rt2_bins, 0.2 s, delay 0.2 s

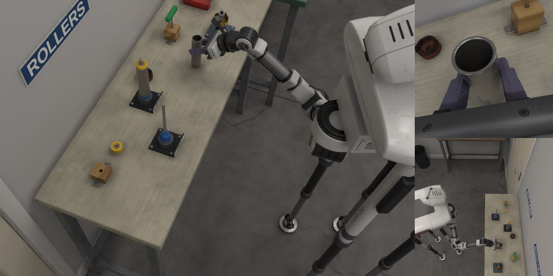R 620 -494 91, 76 -35 -54, -43 -90 -2, 37. Base. Camera 653 649 1224, -5 -55 -84, -100 3 4

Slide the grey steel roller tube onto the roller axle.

0 133 145 154 128 128 139 254 128 128 128
